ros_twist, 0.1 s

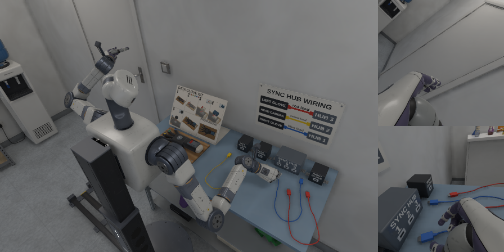R 540 -486 53, 67 -7 -74, -7 -100 3, 20, tips 15 22 124, 16 71 126, 6 44 74, -10 40 66, -21 39 60. L 444 462 615, 100 1 3, 0 -98 18, 96, tips 15 12 123, 21 -106 124, 4 -106 125, -13 -107 122, -28 -104 102. Base. Camera -348 -708 1068, 59 53 -62, 61 -79 -9

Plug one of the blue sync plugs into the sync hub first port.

right_twist: {linear: {x: 0.000, y: 0.000, z: 0.000}, angular: {x: 0.00, y: 0.00, z: 0.00}}
right_gripper: {position: 0.020}
right_thumb: {thumb_x: 0.000, thumb_y: 0.000, thumb_z: 0.000}
right_index: {index_x: 0.000, index_y: 0.000, index_z: 0.000}
right_middle: {middle_x: 0.000, middle_y: 0.000, middle_z: 0.000}
right_ring: {ring_x: 0.000, ring_y: 0.000, ring_z: 0.000}
right_little: {little_x: 0.000, little_y: 0.000, little_z: 0.000}
left_twist: {linear: {x: 0.000, y: 0.000, z: 0.000}, angular: {x: 0.00, y: 0.00, z: 0.00}}
left_gripper: {position: 0.096}
left_thumb: {thumb_x: 0.000, thumb_y: 0.000, thumb_z: 0.000}
left_index: {index_x: 0.000, index_y: 0.000, index_z: 0.000}
left_middle: {middle_x: 0.000, middle_y: 0.000, middle_z: 0.000}
left_ring: {ring_x: 0.000, ring_y: 0.000, ring_z: 0.000}
left_little: {little_x: 0.000, little_y: 0.000, little_z: 0.000}
cmd_vel: {linear: {x: 0.000, y: 0.000}, angular: {z: 0.00}}
